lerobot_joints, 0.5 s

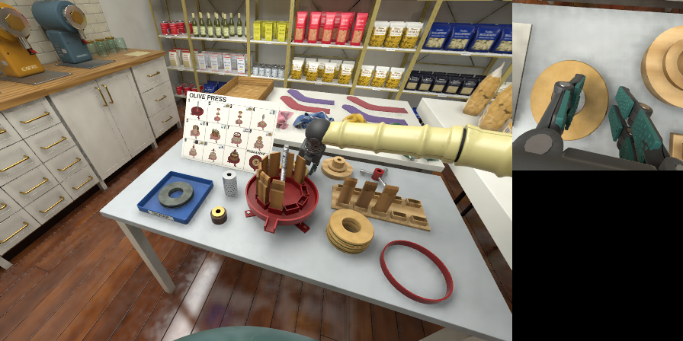R joints 102 34 72 101 -105 -66 -89, 840 -61 809, 41 5 -91, -27 -95 -17, 46. Torso joints 495. Head 11 40. Camera 133 15 1353, 75 14 -64, 19 -98 0
{"j1.pos": 101.5, "j2.pos": 33.7, "j3.pos": 72.2, "j4.pos": 101.2, "j5.pos": -105.5, "j6.pos": -65.6, "j7.pos": -89.5, "grip.pos": 41, "t1.pos": 494.7, "pan.pos": 10.7, "tilt.pos": 40.0}

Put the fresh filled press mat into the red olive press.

{"j1.pos": 100.8, "j2.pos": 33.5, "j3.pos": 71.2, "j4.pos": 101.1, "j5.pos": -106.6, "j6.pos": -64.6, "j7.pos": -88.4, "grip.pos": 41, "t1.pos": 494.7, "pan.pos": 10.8, "tilt.pos": 39.9}
